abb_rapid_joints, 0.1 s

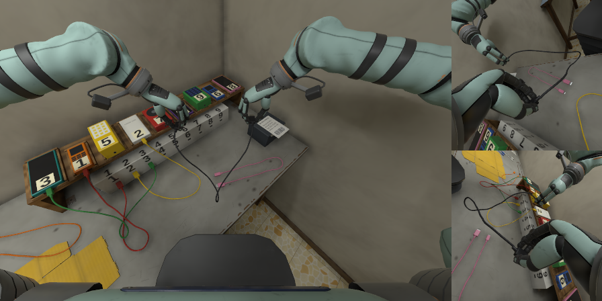R joints 92 62 -71 105 137 -69 -12, 449 -76 241, 0 1 -100, 2 100 1, 12, tips 14 26 104, 21 50 106, 5 50 105. L joints 84 73 -63 113 139 -73 -13, 424 133 239, 1 0 -100, -3 100 0, 6, tips 12 -29 104, 21 -47 105, 5 -47 105. Torso joints 266. Base. Head 0 48. Camera 124 -1 534, 59 0 -81, 0 -100 0
T_ROB_R: MoveAbsJ [92.4,62.4,-70.6,104.8,137.3,-69.1,-11.7], vmax, fine, tool0;
T_ROB_R: g_MoveTo 11.6;
T_ROB_R: Set_thumb [14.1,25.7,104.1];
T_ROB_R: Set_index [21.1,49.5,105.6];
T_ROB_R: Set_middle [4.9,50.3,104.9];
T_ROB_L: MoveAbsJ [84.5,73.0,-63.3,112.6,139.4,-73.0,-13.1], vmax, fine, tool0;
T_ROB_L: g_MoveTo 5.7;
T_ROB_L: Set_thumb [12.5,-28.6,104.1];
T_ROB_L: Set_index [20.5,-46.9,105.4];
T_ROB_L: Set_middle [5.0,-47.0,105.0];
Set_torso [266.2];
Set_base [0.0,0.0,0.0];
Set_head [-0.1,48.1];

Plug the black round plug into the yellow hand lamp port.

T_ROB_R: MoveAbsJ [92.5,62.4,-70.6,105.0,137.3,-69.1,-11.5], vmax, fine, tool0;
T_ROB_R: g_MoveTo 0.0;
T_ROB_R: Set_thumb [16.1,46.7,96.1];
T_ROB_R: Set_index [18.0,38.3,101.7];
T_ROB_R: Set_middle [4.8,42.6,101.6];
T_ROB_L: MoveAbsJ [84.5,73.1,-63.2,112.8,139.4,-72.9,-13.1], vmax, fine, tool0;
T_ROB_L: g_MoveTo 0.0;
T_ROB_L: Set_thumb [13.9,-46.8,97.9];
T_ROB_L: Set_index [18.2,-37.2,101.5];
T_ROB_L: Set_middle [4.3,-39.2,101.5];
Set_base [2.9,3.6,6.1];
